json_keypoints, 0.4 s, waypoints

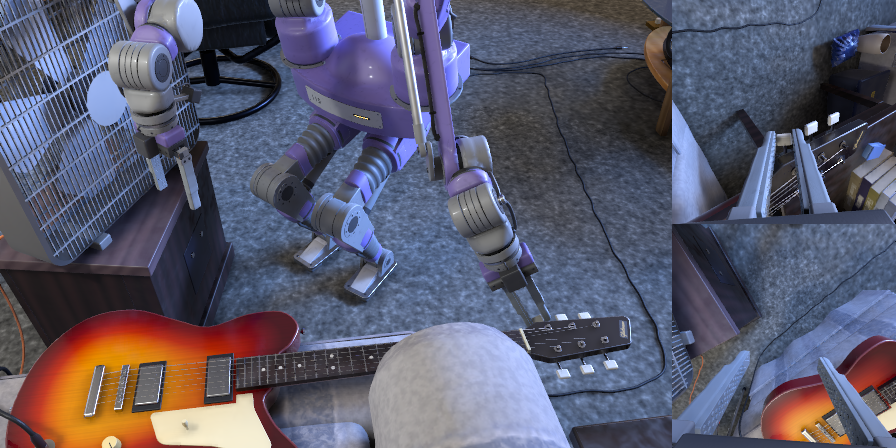R 536 69 200, 0 0 -100, 0 100 0, 80. L 277 647 33, -15 51 -85, -61 62 48, 19. Camera 962 802 828, -56 -49 -67, -63 78 -4
{"right": {"points": [536.2, 69.3, 320.3, 536.3, 19.4, 200.3, 536.2, 119.4, 200.4]}, "left": {"points": [294.5, 586.0, 134.2, 264.9, 659.5, 42.1, 288.8, 635.3, 23.2]}}

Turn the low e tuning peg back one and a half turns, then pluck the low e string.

{"right": {"points": [536.4, 69.7, 320.3, 536.4, 19.7, 200.3, 536.4, 119.7, 200.3]}, "left": {"points": [259.5, 621.7, 148.4, 263.4, 661.5, 34.0, 287.2, 637.5, 31.5]}}
